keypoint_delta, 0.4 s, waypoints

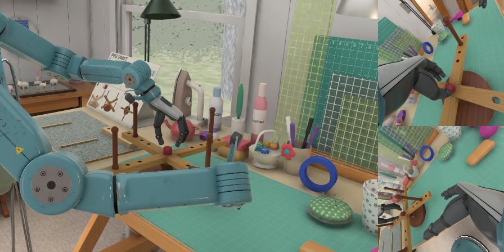R 69 401 790, -50 22 84, 72 64 26, 96, tips 15 -12 123, 21 106 124, 4 106 125. L -39 430 1113, 1 100 0, -100 1 9, 34, tips 16 -23 125, 24 -72 125, 6 -72 126. Base. Camera 573, 2 32 95, 100 -5 0

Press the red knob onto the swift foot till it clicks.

R500500500 L495520501509500499489500501t500495500i500505500m500505500 B500500500
